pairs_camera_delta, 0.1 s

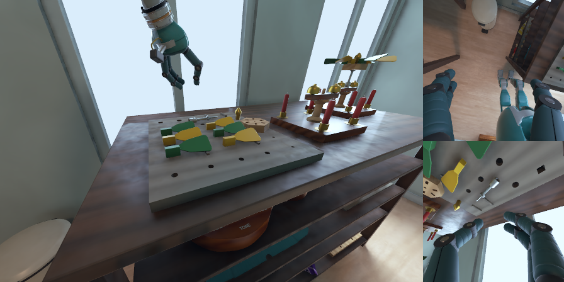R -73 -183 432, 25 51 82, -95 -3 31, 35, tips 0 -27 146, 12 26 147, -12 26 147. L -413 -149 12, 0 91 42, 82 -24 52, 126, tips 0 75 145, 12 -74 147, -12 -74 147. Base. Head -35 25. Camera 170, 0 -91 -42

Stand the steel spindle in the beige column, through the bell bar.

R: position x=+3 y=+2 z=+2 rotation rx=-0.5 ry=-8.9 rz=-6.9 grip=-1 thumb thumb_x=+0 thumb_y=+0 thumb_z=+0 index index_x=+0 index_y=+0 index_z=+0 middle middle_x=+0 middle_y=+0 middle_z=+0 | L: position x=+0 y=+0 z=+0 | base forward=+0 left=+0 turn_left=+0.0 | head pan=+0.1 tilt=+0.0
